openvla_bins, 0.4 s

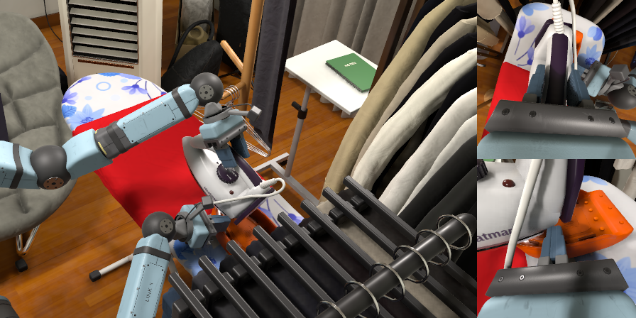R -38 158 1323, 81 1 58, 44 66 -61, 0. L -7 -3 1273, 38 88 28, -65 46 -61, 36. Camera 1814, 11 -73 -68

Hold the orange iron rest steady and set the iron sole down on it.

128 129 129 128 128 128 1 172 169 106 123 164 162 72
